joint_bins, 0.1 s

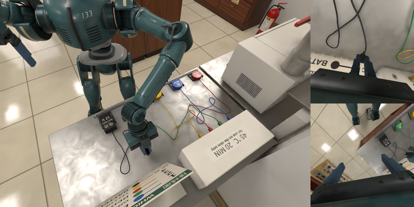R joints 140 28 -108 91 -47 97 -121, 403 -109 367, 0 0 -100, 0 100 0, 110. L joints 102 38 -120 82 -95 63 -107, 588 271 55, 27 14 -95, -45 89 0, 13. Torso joints 385. Base. Camera 785 301 680, -56 2 -83, 6 100 -1

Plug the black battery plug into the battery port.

128 128 128 128 128 128 128 255 131 141 126 136 125 127 123 0 128 128 128 128
